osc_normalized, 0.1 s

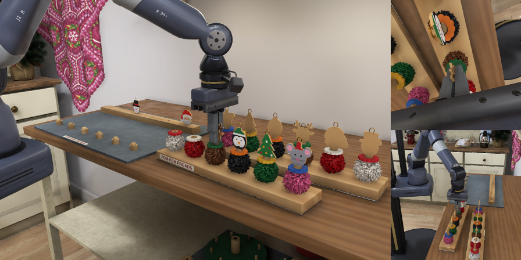R 311 -465 93, 0 0 -100, -94 33 0, 2. Base. Camera -411 -767 348, 86 42 -29, 43 -90 -3

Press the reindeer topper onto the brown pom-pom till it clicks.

[0.001, -0.002, 0.024, 0.000, 0.000, 0.000, 1.00, 0.000, 0.000, 0.000]
